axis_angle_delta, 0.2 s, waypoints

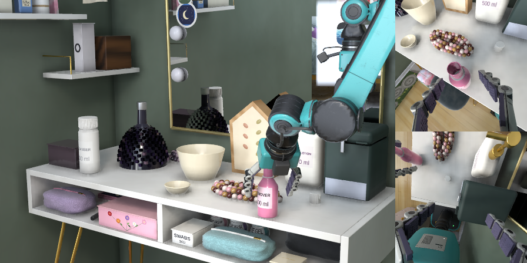R 481 -114 220, 0 0 -100, 0 -100 0, 116. L 585 129 66, 40 -47 -79, -77 -64 -1, 85. Camera -12 1271 447, 56 -81 -19, -82 -57 -1

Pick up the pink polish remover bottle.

right position: 0.0 0.0 0.0
left position: 0.5 -0.8 -1.2; rotation: 1.00 0.05 0.03 0.1
